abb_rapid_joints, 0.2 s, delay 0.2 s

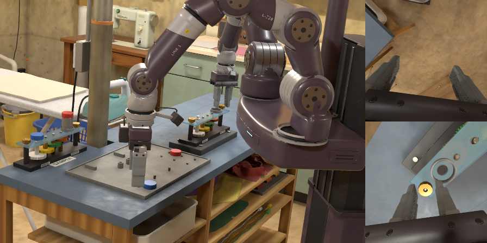R joints 89 48 18 73 0 41 -16, 70 -669 125, 0 0 -100, 96 29 0, 35. L joints 1 17 39 88 0 36 -1, 444 193 180, 0 0 -100, 0 100 0, 94. Torso joints 818. Base. Camera 551 1513 712, -15 -95 -29, -99 13 8
T_ROB_R: MoveAbsJ [88.9,47.7,18.2,73.2,0.1,41.1,-15.5], vmax, fine, tool0;
T_ROB_R: g_MoveTo 34.9;
T_ROB_L: MoveAbsJ [0.9,16.9,39.1,88.1,0.1,35.9,-0.9], vmax, fine, tool0;
T_ROB_L: g_MoveTo 94.0;
Set_torso [817.7];
Set_base [0.0,0.0,0.0];

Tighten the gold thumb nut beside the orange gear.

T_ROB_R: MoveAbsJ [89.0,47.6,18.5,73.0,0.1,41.2,-62.4], vmax, fine, tool0;
Set_base [-0.1,0.2,0.0];
